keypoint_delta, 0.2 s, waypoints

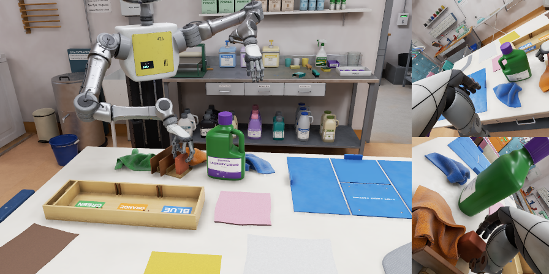R -129 668 1334, -13 97 -22, 86 0 -51, 50, tips 13 18 134, 25 84 135, 6 84 135, -11 43 71. L 204 382 1603, 0 100 0, -21 0 98, 104, tips 9 10 133, 25 -112 135, 7 -113 135, -11 -113 131. Base. Camera 746, -1 40 92, 100 4 0

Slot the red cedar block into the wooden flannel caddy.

R500500499510499495490500508t501507500i500493500m500493500r500500500 L500500500500500500500500500m500500500 B500500500
